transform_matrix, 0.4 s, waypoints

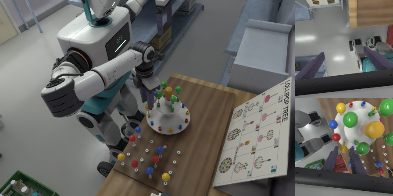R 340 -159 160, 0 1 -100, 84 -54 -1, 36. L 250 300 259, 0 0 -100, 0 -100 0, 128. Base. Camera 612 -690 823, -31 61 -73, 92 40 -6
right matrix: 0.535 0.845 -0.002 0.340 0.845 -0.535 0.011 -0.159 0.009 -0.007 -1.000 0.160; gripper: 0.036
left matrix: 1.000 0.000 0.000 0.250 0.000 -1.000 0.000 0.300 0.000 0.000 -1.000 0.259; gripper: 0.128
base: 0.000 0.000 0.000

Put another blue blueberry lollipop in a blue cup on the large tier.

right matrix: 0.374 0.927 -0.001 0.336 0.927 -0.374 0.003 -0.214 0.003 -0.002 -1.000 0.176; gripper: 0.039
left matrix: 1.000 0.001 0.000 0.250 0.001 -1.000 -0.001 0.299 0.000 0.001 -1.000 0.259
